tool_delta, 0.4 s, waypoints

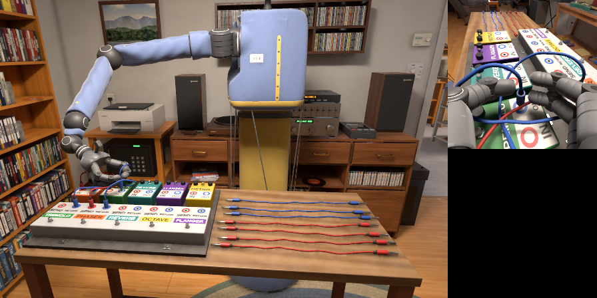R -384 430 911, 83 42 -37, -41 0 -91, 18, tips 0 -21 159, 15 20 160, -15 20 160. Base. Camera 537, 0 33 95, 100 1 0

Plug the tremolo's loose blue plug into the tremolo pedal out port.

R500500500500500500490t500505500i500495500m500495500 B500500500
